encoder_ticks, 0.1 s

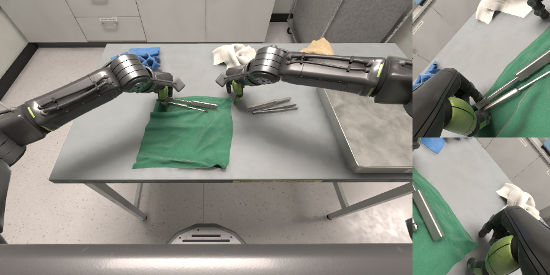R joints 84 35 -100 96 52 -53 57, 556 -88 839, 1 0 -100, 94 34 1, 24, tips 15 20 124, 15 74 126, 7 44 75, -10 40 66, -22 40 59. L joints 60 39 -69 103 41 -70 47, 538 124 835, 0 0 -100, -97 25 0, 0, tips 16 -36 123, 16 -57 125, 7 -45 64, -10 -42 57, -22 -41 52. Torso joints 372. Base. Head 0 58. Camera 92 0 1326, 53 0 -85, 0 -100 0
3007,2442,913,3145,2639,1448,2697,24,15,20,124,15,74,126,7,44,75,-10,40,66,-22,40,59,2732,2490,1265,3215,2517,1257,2588,0,16,-36,123,16,-57,125,7,-45,64,-10,-42,57,-22,-41,52,372,0,0,2048,2047,2708

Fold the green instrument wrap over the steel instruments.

3015,2439,920,3158,2635,1418,2726,24,15,20,124,15,73,125,6,44,74,-10,40,66,-21,39,60,2731,2490,1265,3215,2516,1258,2588,0,16,-40,122,17,-53,123,7,-45,64,-10,-41,58,-21,-41,52,372,0,0,2048,2047,2708
